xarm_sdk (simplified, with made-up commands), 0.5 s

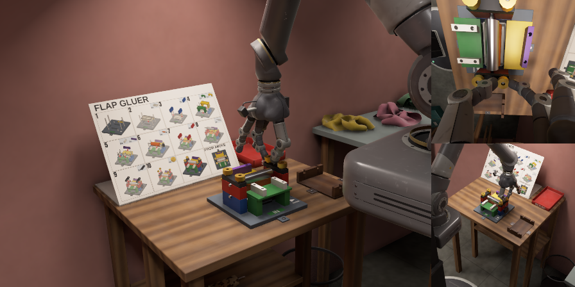R 573 -109 122, 0 0 -100, 99 -12 0, 19, tips 0 -22 175, 30 100 174, 0 20 177, -30 99 174. Base. Camera -238 735 547, 74 -60 -32, -64 -77 -4
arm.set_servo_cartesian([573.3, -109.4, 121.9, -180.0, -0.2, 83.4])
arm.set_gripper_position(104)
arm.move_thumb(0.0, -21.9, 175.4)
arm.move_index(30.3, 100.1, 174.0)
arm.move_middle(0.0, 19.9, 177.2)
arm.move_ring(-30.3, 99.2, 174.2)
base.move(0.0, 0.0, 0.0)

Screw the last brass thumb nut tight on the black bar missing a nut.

arm.set_servo_cartesian([574.2, -109.0, 122.5, -179.9, -0.1, 17.1])
arm.set_gripper_position(22)
arm.move_thumb(0.0, -7.4, 169.8)
arm.move_index(30.3, 94.1, 176.2)
arm.move_middle(0.0, -1.7, 168.1)
arm.move_ring(-30.3, 95.7, 175.6)
base.move(0.1, 0.0, 0.0)
